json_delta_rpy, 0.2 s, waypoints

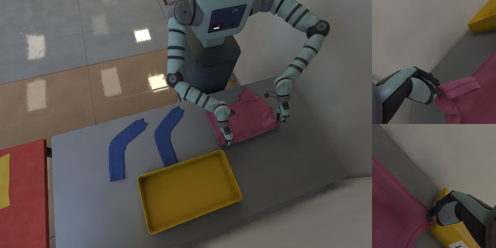R 629 -144 77, 23 0 -97, 97 0 23, 0, tips 11 46 99, 17 35 101, 4 48 106. L 610 167 135, 23 0 -97, -97 0 -23, 0, tips 14 -38 102, 23 -47 104, 4 -46 104. Base. Camera 813 -488 998, -36 16 -92, 31 95 4

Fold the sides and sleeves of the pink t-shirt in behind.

{"right": {"position": {"x": -6.9, "y": -0.3, "z": -4.6}, "rotation": {"roll": -0.2, "pitch": -0.4, "yaw": 0.0}, "thumb": {"thumb_x": 4.9, "thumb_y": 14.9, "thumb_z": -9.7}, "index": {"index_x": -1.4, "index_y": -7.6, "index_z": -4.9}, "middle": {"middle_x": 0.5, "middle_y": -11.4, "middle_z": -6.0}}, "left": {"position": {"x": -15.3, "y": 0.8, "z": -7.6}, "rotation": {"roll": 0.2, "pitch": -0.6, "yaw": 0.0}, "thumb": {"thumb_x": 2.8, "thumb_y": -22.5, "thumb_z": -13.1}, "index": {"index_x": -6.6, "index_y": 16.3, "index_z": -8.1}, "middle": {"middle_x": 0.0, "middle_y": 6.2, "middle_z": -3.3}}}
